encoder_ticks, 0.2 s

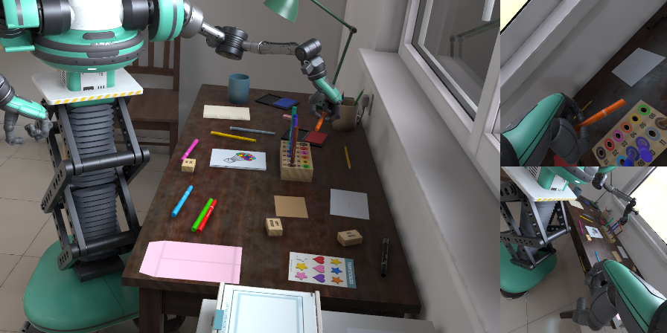R joints 55 85 -53 119 120 -75 -72, 349 -259 199, 0 -1 -100, -17 99 -1, 14, tips 18 26 107, 17 67 108, 7 43 74, -10 40 66, -22 39 59. L joints -17 59 35 100 47 -80 36, 388 589 143, -12 -12 -99, -71 -69 17, 0, tips 17 -35 106, 19 -56 108, 6 -45 63, -10 -42 56, -22 -42 51. Torso joints 260. Base. Camera 1620 -511 780, -74 51 -44, 53 84 8
2674,3015,1441,3399,3408,1198,1224,14,18,26,107,17,67,108,7,43,74,-10,40,66,-22,39,59,1855,2721,2446,3190,2588,1139,2457,0,17,-35,106,19,-56,108,6,-45,63,-10,-42,56,-22,-42,51,260,0,0,2048

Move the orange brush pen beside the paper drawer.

2673,3014,1440,3398,3408,1199,1223,14,18,26,107,17,67,108,7,44,74,-10,40,65,-21,39,59,1904,2766,2386,3250,2605,1070,2547,0,18,-42,101,20,-47,103,6,-44,64,-10,-41,57,-22,-42,51,261,0,0,2048
